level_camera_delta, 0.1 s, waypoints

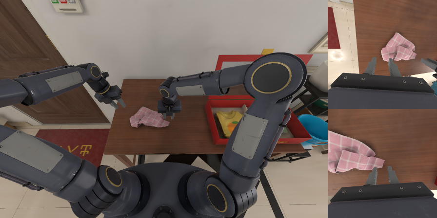R 26 574 358, 1 100 0, 100 -1 3, 30. L -234 521 394, 27 96 0, 96 -27 1, 35. Base. Head 0 54. Camera 651, 0 81 58, 100 0 0

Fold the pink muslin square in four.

R494506500500502500500 L501499501500500501500 B500501500 E504500
